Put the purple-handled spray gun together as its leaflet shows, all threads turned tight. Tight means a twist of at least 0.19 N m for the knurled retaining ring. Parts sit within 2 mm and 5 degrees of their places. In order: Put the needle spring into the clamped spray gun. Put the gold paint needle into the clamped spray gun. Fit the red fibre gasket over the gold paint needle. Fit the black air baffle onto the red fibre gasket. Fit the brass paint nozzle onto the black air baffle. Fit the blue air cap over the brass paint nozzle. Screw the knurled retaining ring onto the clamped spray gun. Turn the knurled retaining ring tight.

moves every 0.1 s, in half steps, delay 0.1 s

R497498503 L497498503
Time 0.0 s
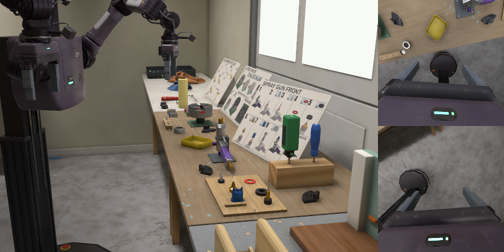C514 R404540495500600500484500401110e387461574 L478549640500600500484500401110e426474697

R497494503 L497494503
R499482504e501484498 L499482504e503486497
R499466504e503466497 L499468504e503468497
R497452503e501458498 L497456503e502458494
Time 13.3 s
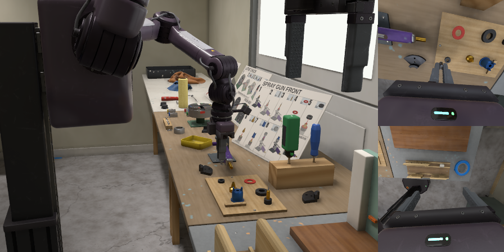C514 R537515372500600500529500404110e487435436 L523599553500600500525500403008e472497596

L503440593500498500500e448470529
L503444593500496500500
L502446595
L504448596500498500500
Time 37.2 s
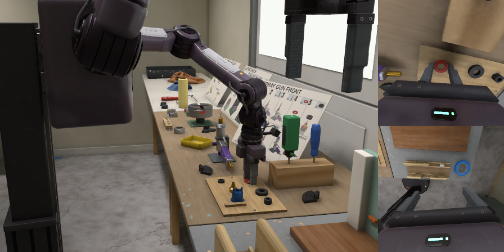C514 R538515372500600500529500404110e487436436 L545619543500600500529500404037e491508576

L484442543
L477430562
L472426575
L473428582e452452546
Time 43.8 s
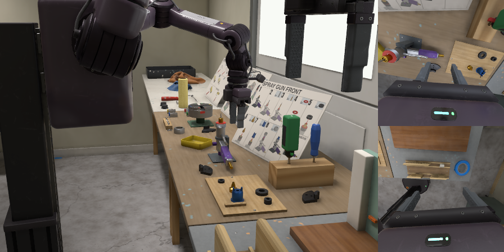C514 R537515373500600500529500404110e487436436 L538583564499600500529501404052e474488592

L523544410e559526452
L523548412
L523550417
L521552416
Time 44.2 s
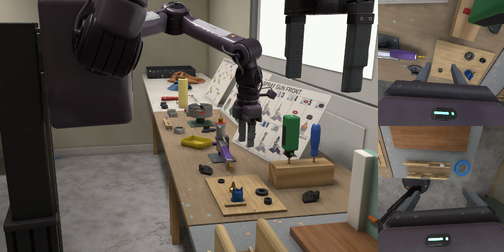C514 R538515372500600500529500404110e487436436 L543594544499600500529500404052e486494581

L521556418
L521558422e545538433
L520558426
L515556437
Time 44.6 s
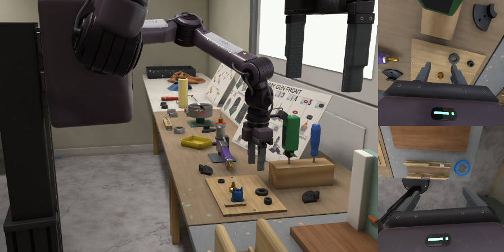C514 R538515372500600500529500404110e487435436 L548605529499600500529500404052e494501571

L511552453
L506536472
L500524489
hold
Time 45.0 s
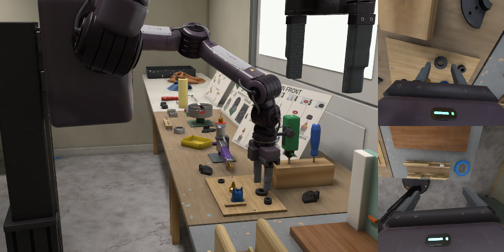C514 R538515372500600500529500404110e487435436 L551616519500600500529500404052e499510559

L497502501
hold
hold
L497498501
hold
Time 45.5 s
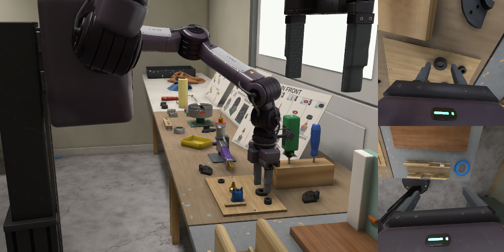C514 R538515372500600500529500404110e487435436 L551616519500600500529500404052e499510559

L497498503
L496498505
hold
hold
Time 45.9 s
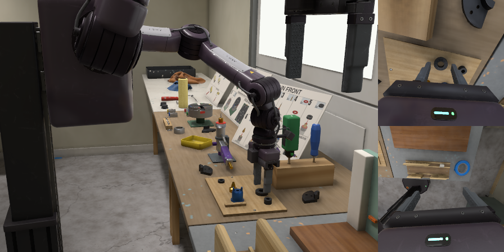C514 R538515372500600500529500404110e487435436 L550616520500600500529500404052e498510559

hold
L497506501
L497512501
L496516500
L496516500
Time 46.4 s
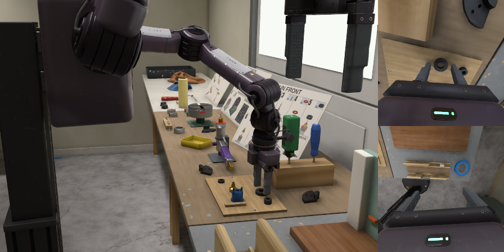C514 R538515372500600500529500404110e487435436 L550618520500600500529500404052e498512559

L497510503
hold
hold
L496498500500500500481
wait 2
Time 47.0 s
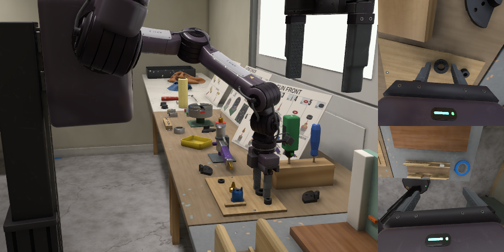C514 R538515372500600500529500404110e487435436 L550620520500600500529500404052e498513558

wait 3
L497498501
L497498501500500500495
hold
hold
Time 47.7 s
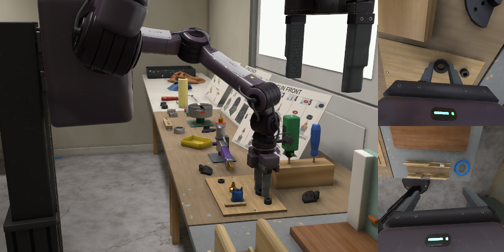C514 R538515372500600500529500404110e487435436 L550620520500600500529500404037e499513558

L497488503
L495476507
L491464524
L486454542
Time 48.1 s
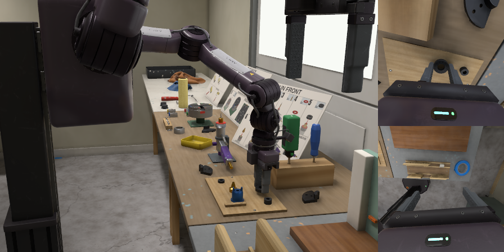C514 R538515372500600500529500404110e487435436 L550615522500600500529500404037e498510562

L480444563
L473440577
L472438586
L471440587500500500500e458460561
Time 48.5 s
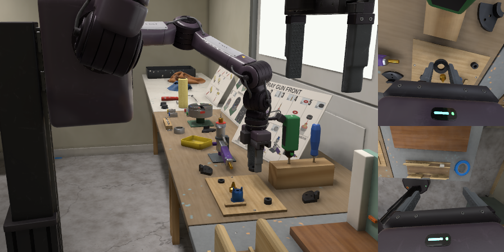C514 R538515373500600500529500404110e487435436 L546604535500600500529500404037e493504573

L471444587e452462559
L471446587e450466554
L470448589e451466545
L471450592
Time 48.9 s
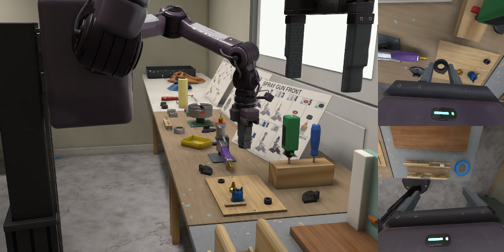C514 R537515372500600500529500404110e487436436 L540591557500600500529500404037e479493590

L471450594
L471452594
L469456593
L469456593e452482525
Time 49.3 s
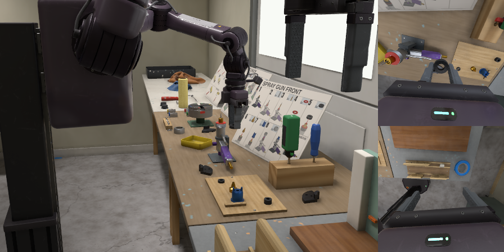C514 R537515373500600500529500404110e487436436 L535582575500600500529500404037e469490597

L468460595e456482520
L471466594e462488516
L474480584
L476494570
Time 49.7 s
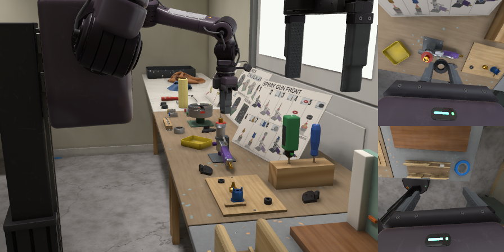C514 R537515373500600500529500404110e487436436 L528574598500600500529500404037e456486603

L485514546
L491530522
L495532507
L497524501
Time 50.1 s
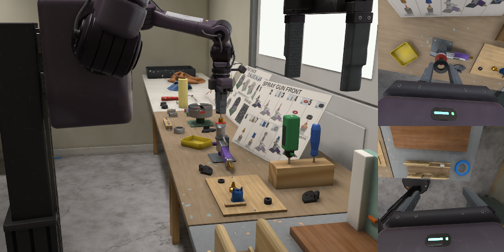C514 R537515373500600500529500404110e487436436 L526578605500600500529500404037e454488604

L499512497
hold
hold
hold
hold
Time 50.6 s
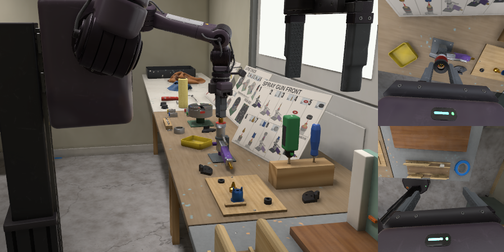C514 R537515373500600500529500404110e487436436 L526581605500600500529500404037e455490605

hold
hold
L499498497
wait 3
L496500499
L497504497
L497508497
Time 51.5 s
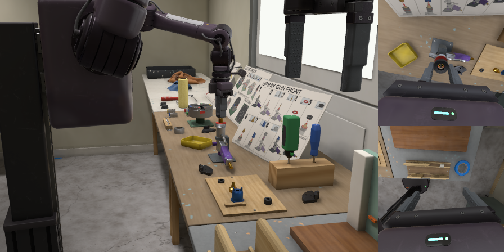C514 R537515373500600500529500404110e487436436 L526581605500600500529500404037e455490605

L498508499
L498508499
L498510499
L498510499
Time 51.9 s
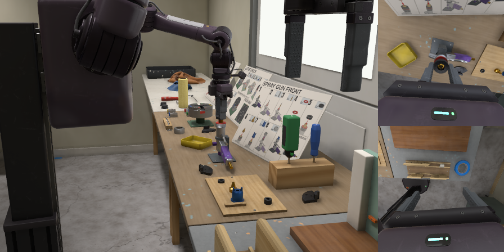C514 R537515373500600500529500404110e487436436 L526583605500600500529500404037e455491605

L498510499
L496510499
L496508499
L498506499
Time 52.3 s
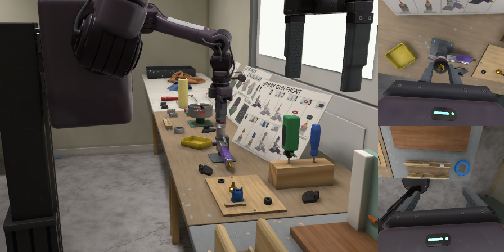C514 R537515373500600500529500404110e487436436 L526586605500600500529500404037e455492605

hold
L499500497
hold
hold
L498500499500500500516
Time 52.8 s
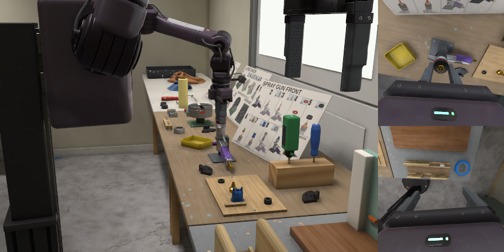C514 R537515373500600500529500404110e487436436 L526586604500600500529500404037e456492605

hold
hold
hold
hold
hold
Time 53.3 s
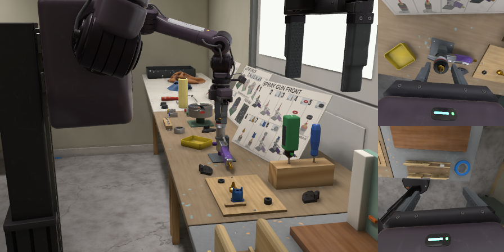C514 R537515373500600500529500404110e487436436 L526586605500600500529500404053e456492605

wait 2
L498488499
L497474497e501486496
L499454487e500478496
L499440474500502500486e498474495
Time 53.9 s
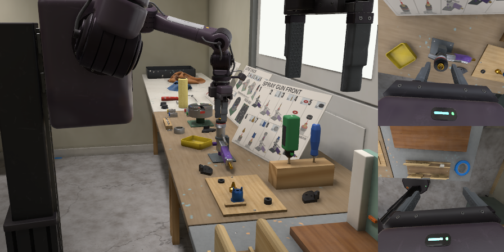C514 R537515373500600500529500404110e487436436 L526581604500600500529500404053e455489604

L500446451
L500460427500504500500
L503484409500504500500
L504504399500506500500
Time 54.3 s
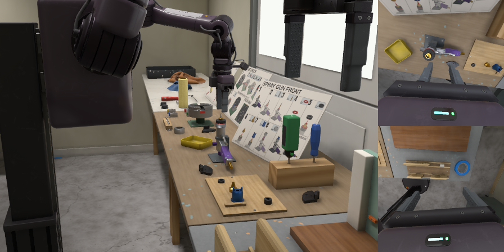C514 R537515373500600500529500404110e487436436 L527573589501600500526500404039e456486603

L503522396499506502500e542498480
L504532399498504499500
L504538401498504499500
L503542403500506500500
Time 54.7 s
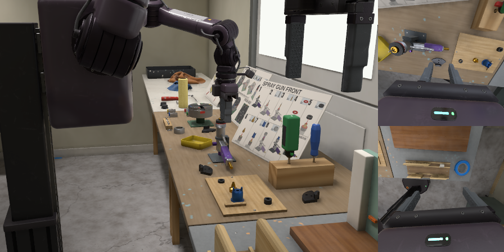C514 R538515373500600500529500404110e487436436 L528579566500600500523500403039e465487599

L502546405500506500500
L503550407498504499500e557522464
L503554409498504499500e560522454
L501556413500506500500
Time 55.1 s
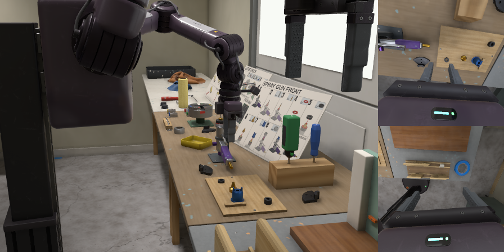C514 R538515373500600500529500404110e487436436 L529591546500600500519500402039e477492590

L502560415
L503560420498504499500
L500558432498504499500
L501552447
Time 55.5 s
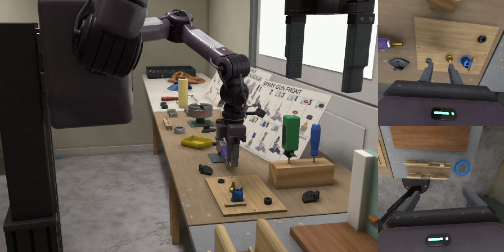C514 R538515372500600500529500404110e487436436 L529604528499600500516500401039e488501580

L499540470501502498500e522520470
L498526489
L498512499
hold
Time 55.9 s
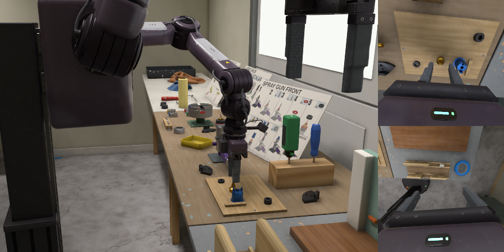C514 R538515372500600500529500404110e487436436 L530611524500600501515501401039e491504575

hold
hold
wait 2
L497498503
hold
